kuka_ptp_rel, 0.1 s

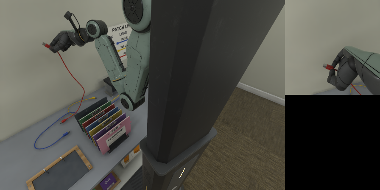R joints -14 8 143 30 -88 60, 500 276 1277, 4 89 -45, 100 -6 -4, 0, tips 23 42 128, 25 67 131, 8 54 75, -14 52 67. Torso joints 773. Base. Camera -260 237 1552, 63 -39 -67, -53 -85 0

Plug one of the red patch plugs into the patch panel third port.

; hold
